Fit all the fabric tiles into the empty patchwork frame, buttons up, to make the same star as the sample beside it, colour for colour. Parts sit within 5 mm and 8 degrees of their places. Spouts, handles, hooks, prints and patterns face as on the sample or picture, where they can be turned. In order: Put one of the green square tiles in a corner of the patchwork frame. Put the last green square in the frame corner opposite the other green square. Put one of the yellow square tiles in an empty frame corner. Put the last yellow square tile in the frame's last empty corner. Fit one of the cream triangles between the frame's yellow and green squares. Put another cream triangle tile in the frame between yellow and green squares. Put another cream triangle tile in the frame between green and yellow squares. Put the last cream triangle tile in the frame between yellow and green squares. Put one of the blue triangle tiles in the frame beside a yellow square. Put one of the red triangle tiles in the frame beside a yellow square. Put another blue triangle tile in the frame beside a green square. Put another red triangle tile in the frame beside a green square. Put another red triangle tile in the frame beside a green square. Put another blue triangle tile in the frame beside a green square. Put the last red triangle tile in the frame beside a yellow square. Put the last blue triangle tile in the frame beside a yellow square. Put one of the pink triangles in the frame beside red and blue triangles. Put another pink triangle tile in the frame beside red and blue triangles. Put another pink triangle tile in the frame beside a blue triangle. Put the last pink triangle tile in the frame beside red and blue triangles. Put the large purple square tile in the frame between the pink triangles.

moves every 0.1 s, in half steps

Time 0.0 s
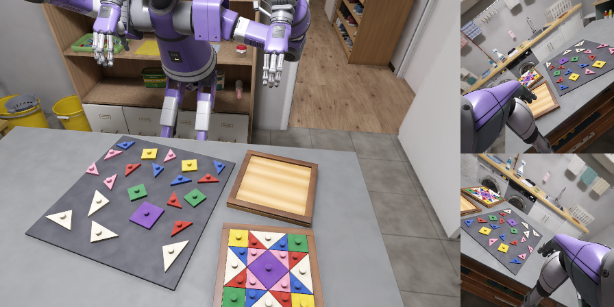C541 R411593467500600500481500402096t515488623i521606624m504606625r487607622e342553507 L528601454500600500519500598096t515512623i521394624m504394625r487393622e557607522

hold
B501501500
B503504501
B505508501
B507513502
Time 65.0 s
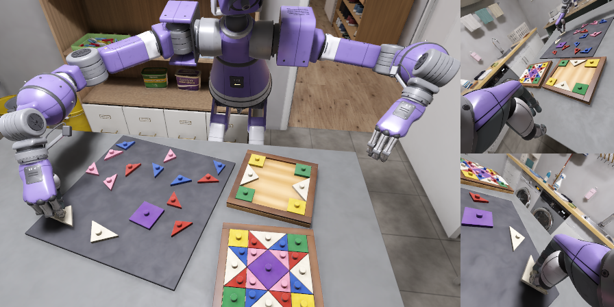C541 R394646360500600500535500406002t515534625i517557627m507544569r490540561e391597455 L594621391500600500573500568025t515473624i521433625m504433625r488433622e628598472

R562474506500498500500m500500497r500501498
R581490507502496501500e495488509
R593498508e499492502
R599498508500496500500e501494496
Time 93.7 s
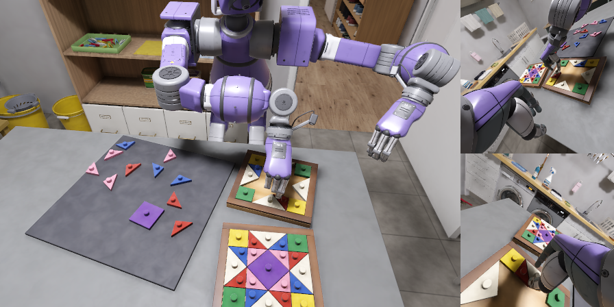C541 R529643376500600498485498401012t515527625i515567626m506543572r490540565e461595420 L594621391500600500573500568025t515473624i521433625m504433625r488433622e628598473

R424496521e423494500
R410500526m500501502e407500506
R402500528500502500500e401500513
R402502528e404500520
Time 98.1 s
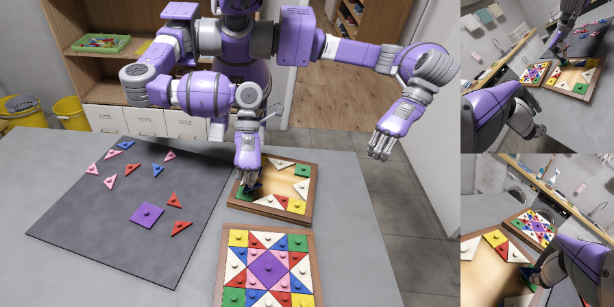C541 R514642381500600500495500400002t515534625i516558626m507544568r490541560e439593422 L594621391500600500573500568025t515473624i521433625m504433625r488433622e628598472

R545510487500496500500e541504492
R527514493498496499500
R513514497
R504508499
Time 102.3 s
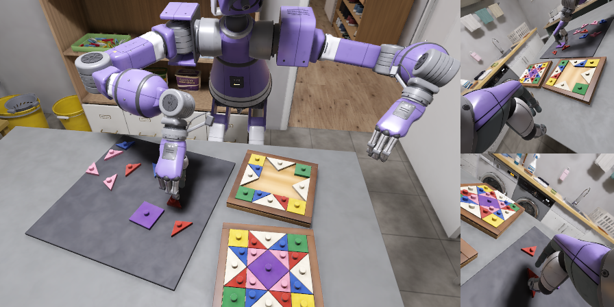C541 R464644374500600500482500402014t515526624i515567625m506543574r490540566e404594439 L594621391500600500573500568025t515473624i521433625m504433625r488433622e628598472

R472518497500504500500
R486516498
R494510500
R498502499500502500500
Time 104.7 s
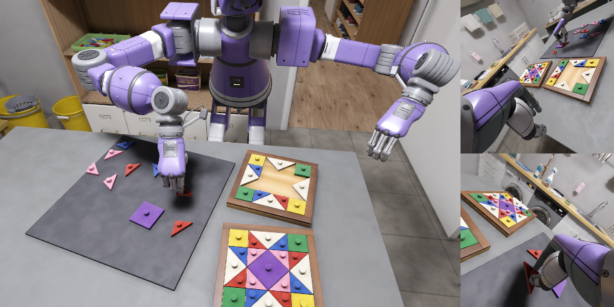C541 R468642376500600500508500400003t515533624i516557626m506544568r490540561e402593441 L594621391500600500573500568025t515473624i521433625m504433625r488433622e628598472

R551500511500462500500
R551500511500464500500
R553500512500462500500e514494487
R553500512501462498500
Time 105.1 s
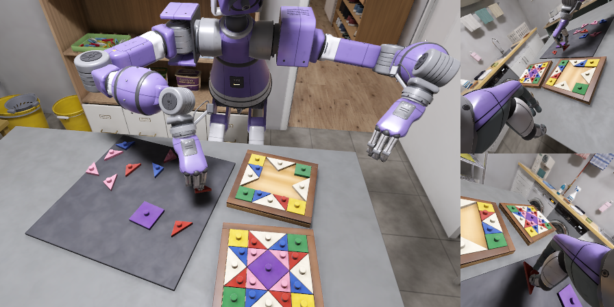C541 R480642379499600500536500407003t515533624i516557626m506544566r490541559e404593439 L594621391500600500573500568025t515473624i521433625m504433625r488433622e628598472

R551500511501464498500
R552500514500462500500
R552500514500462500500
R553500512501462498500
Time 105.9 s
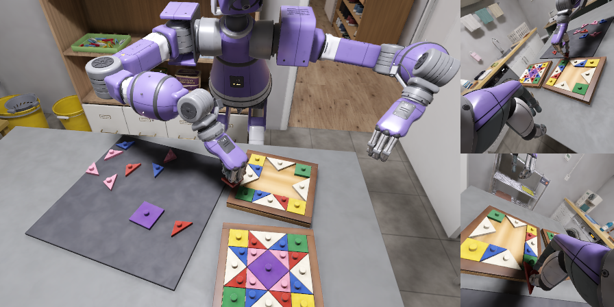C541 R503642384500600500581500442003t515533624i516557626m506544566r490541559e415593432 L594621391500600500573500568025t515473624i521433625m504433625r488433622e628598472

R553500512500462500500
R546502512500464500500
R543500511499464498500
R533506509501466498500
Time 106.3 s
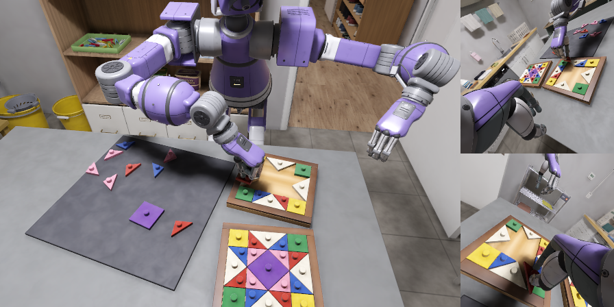C541 R513642387500600500594500467003t515533624i516557626m506544566r490541559e422595427 L594621391500600500573500568025t515473624i521433625m504433625r488433622e628598472

R526510505500470500500
R516514502500478500500
R508514502500486500500
R504508501
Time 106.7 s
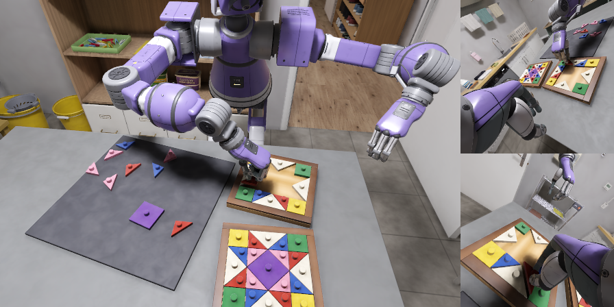C541 R516645388500600500598500481003t515533624i516557626m506544566r490541559e427598426 L594621391500600500573500568025t515473624i521433625m504433625r488433622e628598472

R500502500
hold
hold
R502504501500502500500
R502508499499504502500
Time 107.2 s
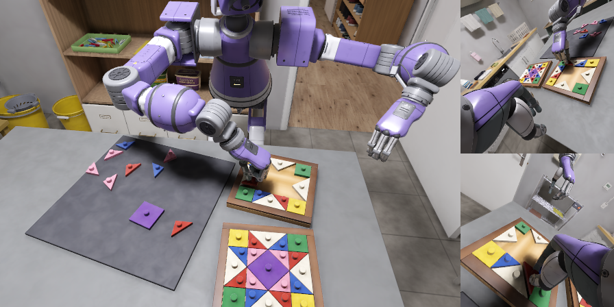C541 R516646388500600500598500480003t515533624i516557626m506544566r490541559e427598426 L594621391500600500573500568025t515473624i521433625m504433625r488433622e628598472

R502514499
R500514500
R494512500
R490508497
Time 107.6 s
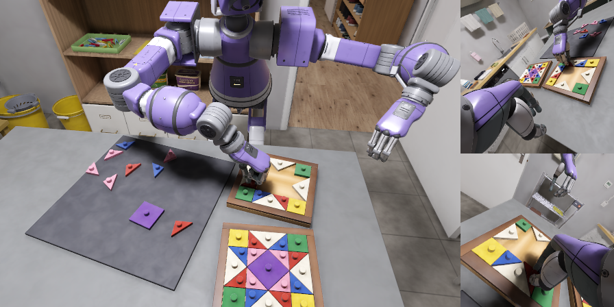C541 R515648387499600500598501479003t515533624i516557626m506544566r490541559e427599426 L594621391500600500573500568025t515473624i521433625m504433625r488433622e628598472

R494504498
hold
hold
Rt501503499i500497499
R502502501t500501500i500499500
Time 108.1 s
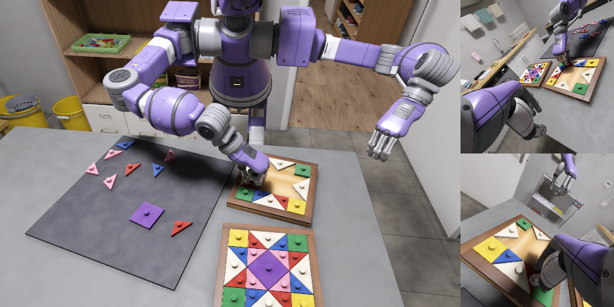C541 R515648387499600500598501479003t515533624i516557626m506544566r490541559e427600426 L594621391500600500573500568025t515473624i521433625m504433625r488433622e628598472

Rt500499500i500501500
Rt500498500i500502500
Rt500498500i500502500
Rt500497500i499503500
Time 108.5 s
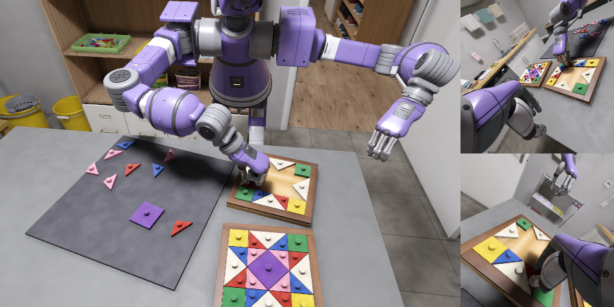C541 R515649387499600500598501479006t515531624i516559626m506544566r490541559e427600426 L594621391500600500573500568025t515473624i521433625m504433625r488433622e628598472

Rt500495500i499508500m500500502r500499503
R501498498t500497500m500500505r500499505
R499486498r500499505
R495472497m500500505r500500504e496478499
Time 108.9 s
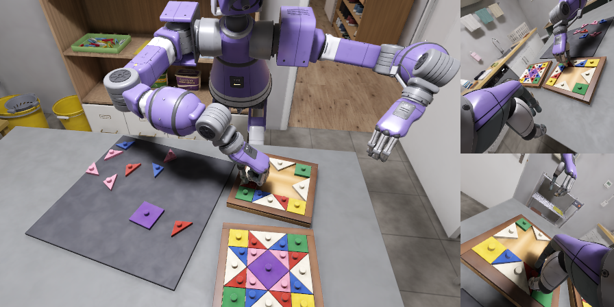C541 R515648387499600500598501479013t515527624i515566626m506544570r490540563e427599426 L594621391500600500573500568025t515473624i521433625m504433625r488433622e628598472

R484470491
R472476482
R454486469m500500501
R440496459500502500500m500500501
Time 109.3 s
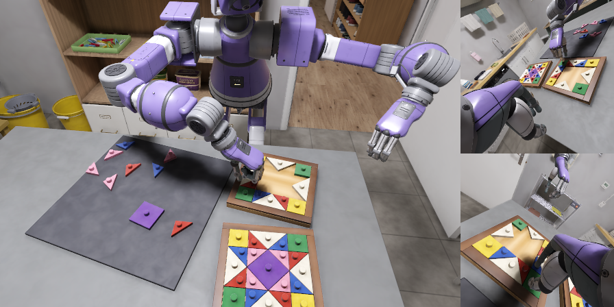C541 R509642383499600500598501479014t515527624i515567626m507544573r490540566e424596427 L594621391500600500573500568025t515473624i521433625m504433625r488433622e628598472

R430502452
R425500449500502500500
R423500446
R423500448500502500500e490498506
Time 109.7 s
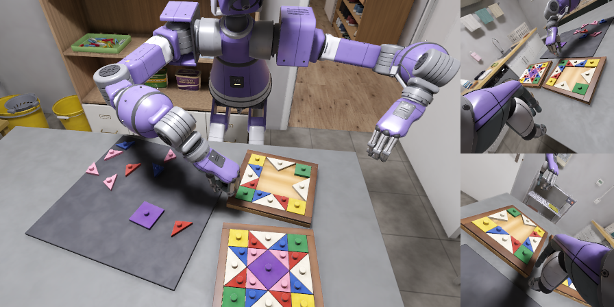C541 R493642372500600500597500477014t515527624i515567626m507544574r490540566e420598429 L594621391500600500573500568025t515473624i521433625m504433625r488433622e628598472

R421502448500504500500e493496502
R423500448e501496498
R430502452500502500500
R435504456
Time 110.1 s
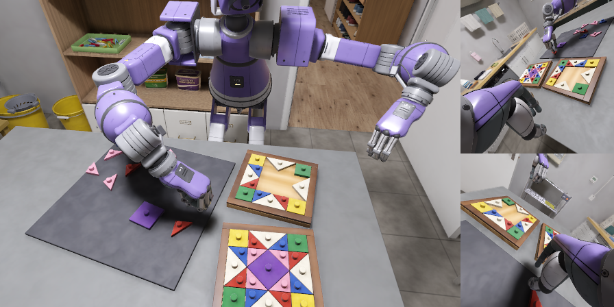C541 R478642362500600500597500476014t515527624i515567626m507544574r490540566e420597429 L594621391500600500573500568025t515473624i521433625m504433625r488433622e628598472

R451514466500502500500
R462518473
R477518484499502502500
R488516493
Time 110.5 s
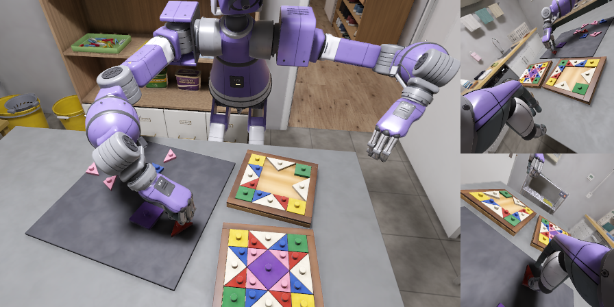C541 R468645355501600500597499475014t515527624i515567626m507544574r490540566e423599428 L594621391500600500573500568025t515473624i521433625m504433625r488433622e628598472

hold
hold
hold
R501512498t500505500i500493500
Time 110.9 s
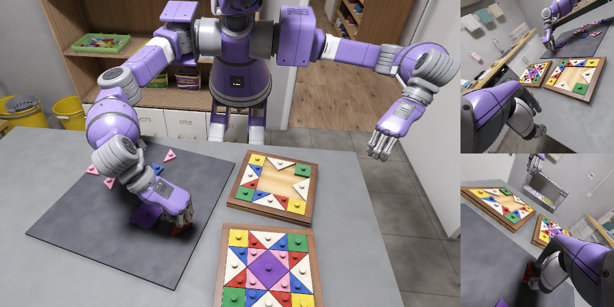C541 R467647354500600500597500474014t515527624i515567626m507544574r490540566e423599428 L594621391500600500573500568025t515473624i521433625m504433625r488433622e628598472

R501520498
R502520501t500505500i501493500
R502514501t500505500i501493500
Rt500505500i501493500
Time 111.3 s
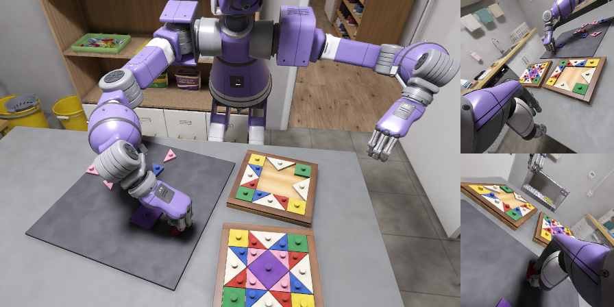C541 R467651354500600500597500474004t515532625i516559626m507544574r490540566e424601428 L594621391500600500573500568025t515473624i521433625m504433625r488433622e628598472

Rt500500499i501493500
R498504499t501503499i501495498
Rt501508498i501492497m500500498r500500499
Ri501493497m500500497r500500497
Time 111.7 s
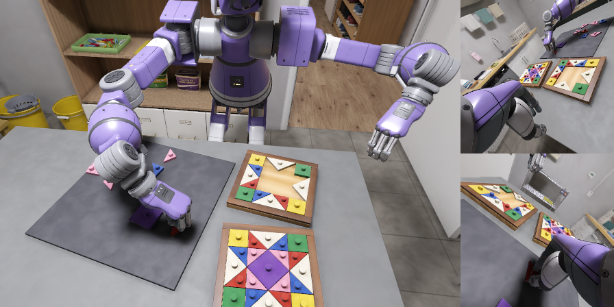C541 R467651354500600500597500474003t515531625i516555626m507544574r490540565e424601428 L594621391500600500573500568025t515473624i521433625m504433625r488433622e628598472

R500500500t501509498i501496498m500500497
R502486501i501497498m500500497r500500497
R506470502i501497498m500500497r500500497
R518460509500502500500
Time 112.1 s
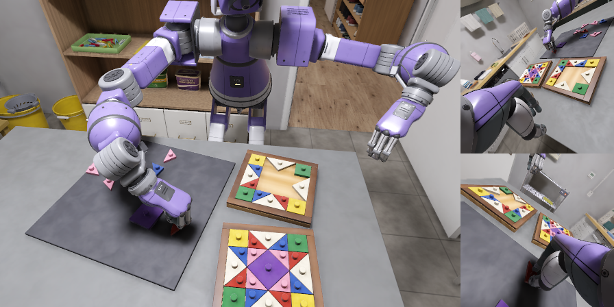C541 R468649354500600500597500474004t515530625i517554626m507544570r490540562e423600428 L594621390500600500573500568025t515473624i521433625m504433625r488433622e628598472

R535460518500504500500i500497498m500500497r500501498e484478506
R555476527500506500500e484484506
R573488536500506500500e488494505
R586498542501506498500e498500501
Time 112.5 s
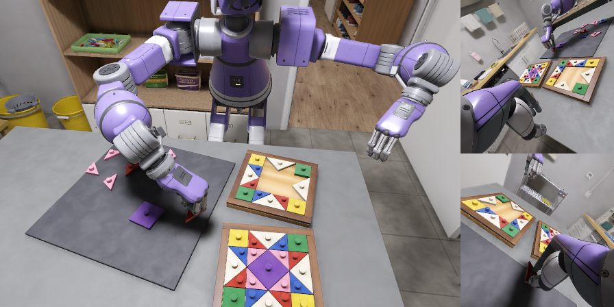C541 R477642359500600500596500471004t515530625i516554626m507544567r490541560e420597429 L594621391500600500573500568025t515473624i521433625m504433625r488433622e628598472

R591500545501506498500e505496497
R597500549500506500500
R595500546500506500500
R597500547501504498500
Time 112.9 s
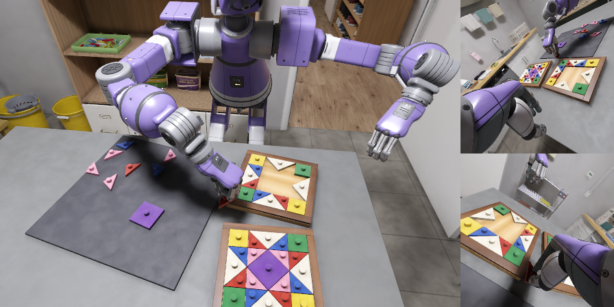C541 R500642371500600500594500466004t515530625i516554626m507544567r490541560e423596427 L594621391500600500573500568025t515473624i521433625m504433625r488433622e628598472

R597500547501504498500
R595500546500506500500e544482481
R597500547500506500500
R597500547500506500500
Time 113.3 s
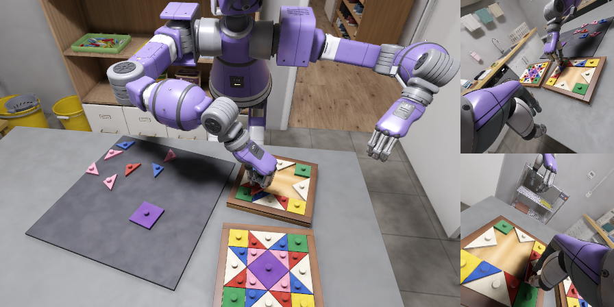C541 R521642381500600500593500462004t515530625i516554626m507544567r490541560e433593423 L594621391500600500573500568025t515473624i521433625m504433625r488433622e628598472

R593500546501506498500
R588500542501506498500
R579500538500506500500
R566504532500506500500e552492493
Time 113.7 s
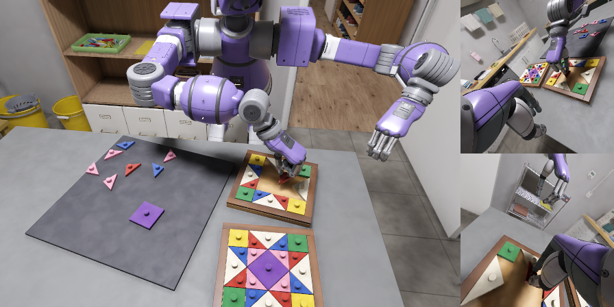C541 R541642391500600500591500458004t515530625i516554626m507544567r490541560e447592420 L594621391500600500573500568025t515473624i521433625m504433625r488433622e628598472

R546510523e538494496
R527514514500502500500
R514514508498502499500
hold
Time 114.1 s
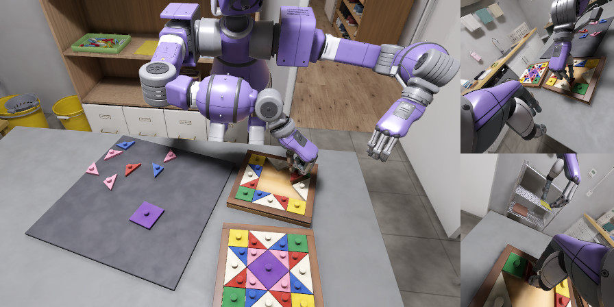C541 R547644394500600500590500456004t515530625i516554626m507544567r490541560e453592420 L594621391500600500573500568025t515473624i521433625m504433625r488433622e628598472

R502502501t502510497i500497498r500501499
hold
hold
R501506498501504498500
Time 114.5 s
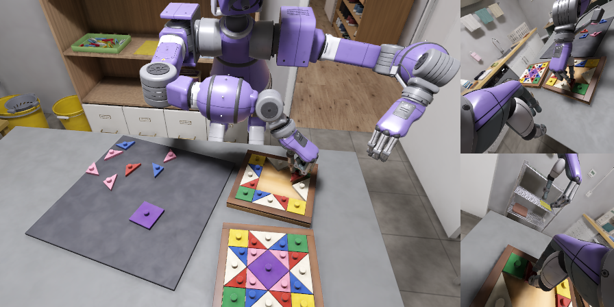C541 R548645394500600499590500456004t515530625i516554626m507544567r490542559e453592420 L594621391500600500573500568025t515473624i521433625m504433625r488433622e628598472

R503510497501508496500
R503514497501508498500
R502516499
R506512502
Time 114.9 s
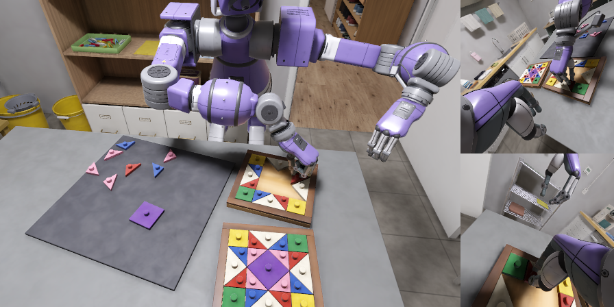C541 R549647394501600500588499452004t515530625i516554626m507544567r490542559e453594420 L594621391500600500573500568025t515473624i521433625m504433625r488433622e628598472

R508506502
hold
R502502501
hold
hold
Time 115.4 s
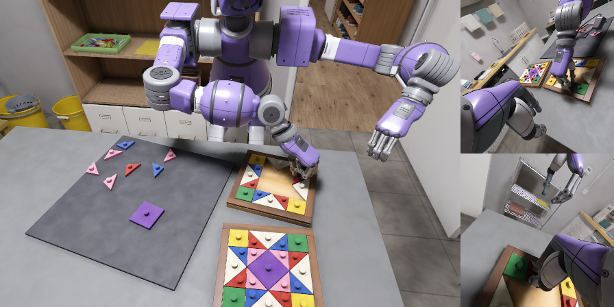C541 R550649394501600500588499452004t515530625i516554626m507544567r490542559e454595420 L594621391500600500573500568025t515473624i521433625m504433625r488433622e628598472

R500500500500496500500t501508498i500498499
R499502498500494500500t500503500i500499500
Rt500499500i500501500
Rt500499500i500502501
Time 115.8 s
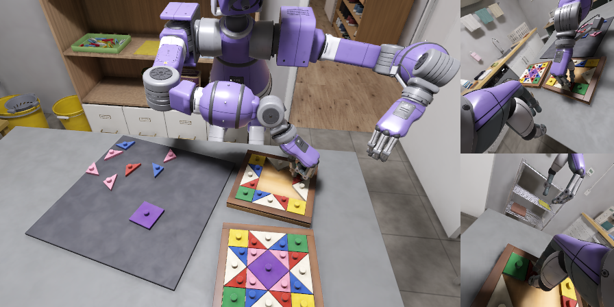C541 R550649394501600500589499454005t515529625i516555626m507544567r490542559e454595420 L594621391500600500573500568025t515473624i521433625m504433625r488433622e628598472

Rt500498499
Rt500498499i499503500
Rt501495500i499507500m500500501r500500501
R500498500t500493500i498516498m500500504r500499504
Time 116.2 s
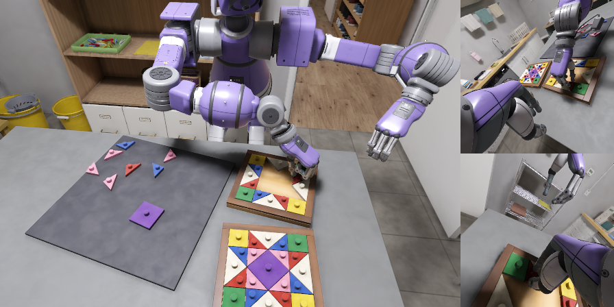C541 R550649394501600500589499454009t515526624i516557626m507544567r490542559e454595420 L594621391500600500573500568025t515473624i521433625m504433625r488433622e628598472

R499486502t500496500i499516497m500500502r500499505
R496472501500498500500t499500500i499509499m500500502r500499505
R481470503500496500500t500504500i500500501m500500502r500499503
R462476504500496500500t500504500r500499502
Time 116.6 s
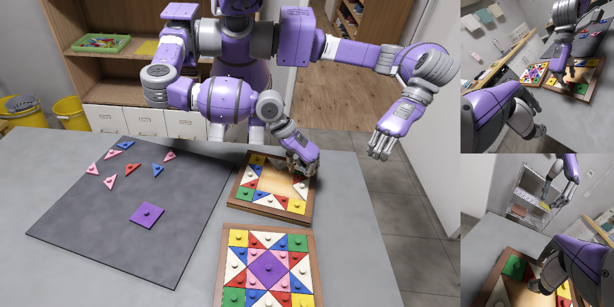C541 R548644394501600500589499455019t515524625i515571625m507544570r490541565e452593420 L594621391500600500573500568025t515473624i521433625m504433625r488433622e628598472

R441486505500494500500i500496500m500500502
R424494507500494500500m500500502e427492511
R413500510502494501500t500501500m499500502e414492519
R404500512502494501500m499500502
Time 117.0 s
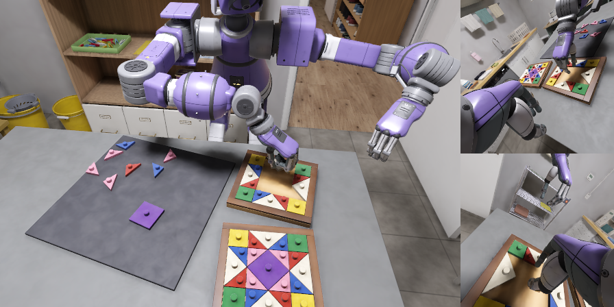C541 R532642395502600499591498459014t515526625i515567625m507543572r490540565e436591422 L594621390500600500573500568025t515473624i521433625m504433625r488433622e628598472

R399502512501492502500m500500502
R398500510499492502500
R400500511502492501500
R400500511502494501500e419498549
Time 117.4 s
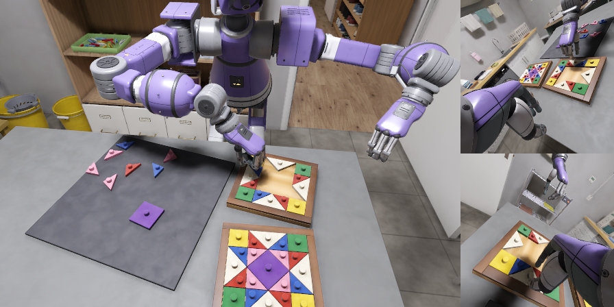C541 R510642398501600500593499464014t515527625i515567625m507543574r490540565e416593430 L594621391500600500573500568025t515473624i521433625m504433625r488433622e628598472

R400502511501494502500r500500501e424496552
R400500511499494502500e426502559
R402500511500492500500e434506561
R400500511502492501500e440500563
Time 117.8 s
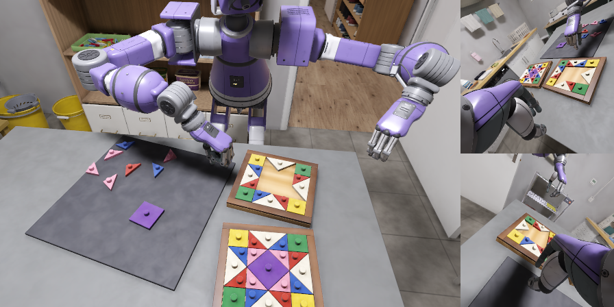C541 R488642400501600499595499469014t515527625i515567625m507543574r490540566e400593443 L594621391500600500573500568025t515473624i521433625m504433625r488433622e628598473

R400502511502494501500
R404500510501494502500
R402500511501492502500
R402500511500492500500
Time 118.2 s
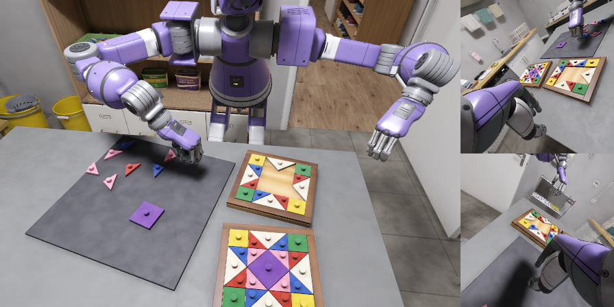C541 R466642402501600500597499474013t515527625i515567625m507543574r490540566e389593457 L594621391500600500573500568025t515473624i521433625m504433625r488433622e628598473

R406504510500494500500
R419506507499494502500
R434512505501494502500e485496531
R453516504502494501500e490496522
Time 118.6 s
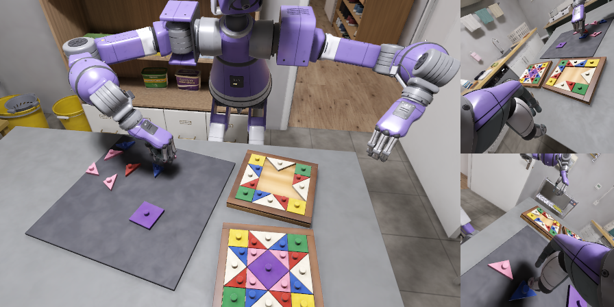C541 R448644404501600500598499479013t515527625i515567625m507543574r490540566e384594468 L594621391500600500573500568025t515473624i521433625m504433625r488433622e628598473

R470518502
R483518502499498502500
hold
R498502499
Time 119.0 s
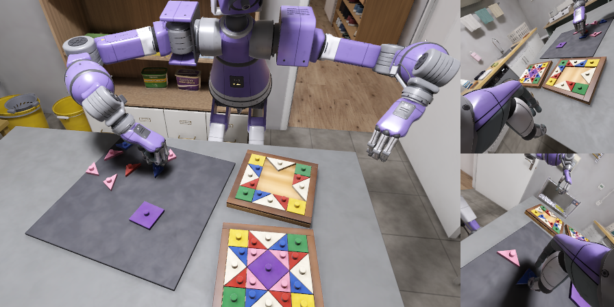C541 R444647405500600500598500481013t515527625i515567625m507543574r490540566e383594470 L594621391500600500573500568025t515473624i521433625m504433625r488433622e628598472

R500500500
hold
R500502500t500503500i500498500
R500510500t500506500i501496500
R500520500
R501520498t500505500i501496500
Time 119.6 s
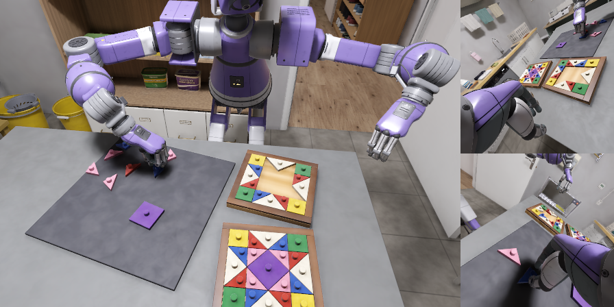C541 R444649405500600500598500481007t515531625i516564625m507543574r490540566e383595470 L594621391500600500573500568025t515473624i521433625m504433625r488433622e628598472

R501514498t500505500i500496500
Rt500505500i500496500
Rt500505500i500496500
Rt500503499i500498499
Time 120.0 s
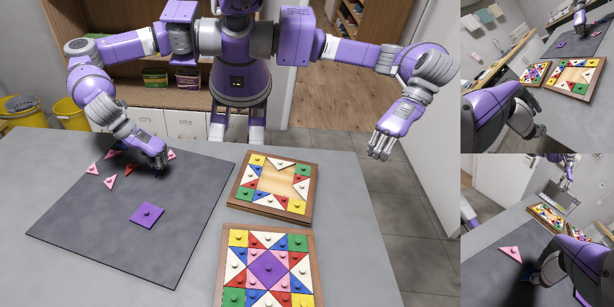C541 R444651404500600500598500481002t515535625i516561626m507543574r490540566e383596469 L594621391500600500573500568025t515473624i521433625m504433625r488433622e628598472

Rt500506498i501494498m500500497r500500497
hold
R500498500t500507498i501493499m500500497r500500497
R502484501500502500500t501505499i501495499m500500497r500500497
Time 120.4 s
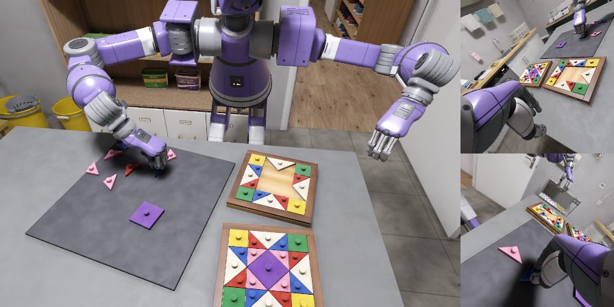C541 R444650404500600500598500480001t515536625i516561626m507544571r490540563e383596469 L594621391500600500573500568025t515473624i521433625m504433625r488433622e628598472

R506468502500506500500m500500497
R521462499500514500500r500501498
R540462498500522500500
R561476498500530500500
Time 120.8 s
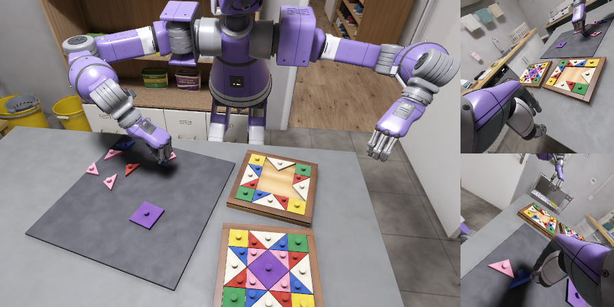C541 R450643404500600499595500468000t516539624i517557625m507544569r490541561e383593469 L594621391500600500573500568025t515473624i521433625m504433625r488433622e628598472

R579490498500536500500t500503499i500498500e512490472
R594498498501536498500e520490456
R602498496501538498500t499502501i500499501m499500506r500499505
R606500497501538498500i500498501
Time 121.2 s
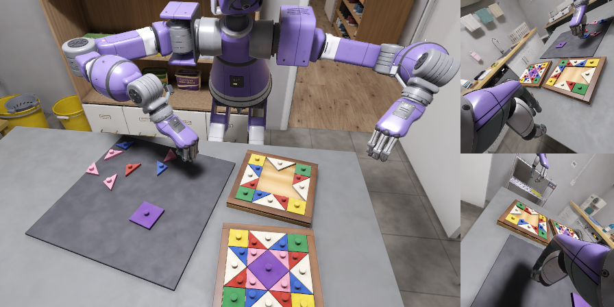C541 R471642404500600500582500443000t515541624i516556625m506543572r490540563e388592460 L594621391500600500573500568025t515473624i521433625m504433625r488433622e628598473

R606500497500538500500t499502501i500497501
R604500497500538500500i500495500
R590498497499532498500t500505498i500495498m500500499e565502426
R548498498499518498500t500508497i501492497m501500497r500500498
